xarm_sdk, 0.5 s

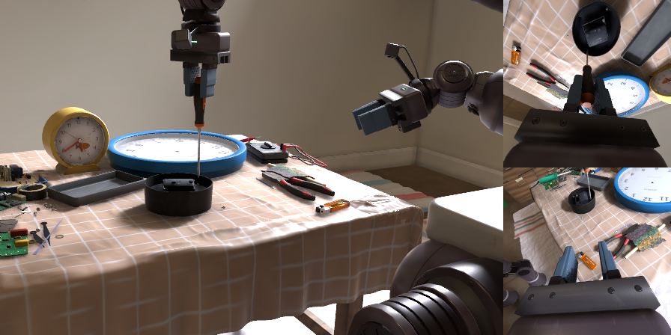R 573 -113 616, 41 81 -42, 89 -45 0, 36. L 724 152 661, -1 0 -100, 80 60 -1, 19. Camera -236 610 812, 83 -50 -27, -50 -86 4
right.set_servo_cartesian([572.5, -113.2, 616.0, 179.7, -65.0, 63.8])
right.set_gripper_position(329)
left.set_servo_cartesian([723.7, 151.8, 661.1, -179.7, -0.4, 127.0])
left.set_gripper_position(176)

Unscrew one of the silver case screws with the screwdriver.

right.set_servo_cartesian([572.2, -113.2, 615.3, 179.8, -64.9, 63.6])
left.set_servo_cartesian([726.9, 153.5, 660.5, -179.4, -0.1, 65.6])
left.set_gripper_position(2)
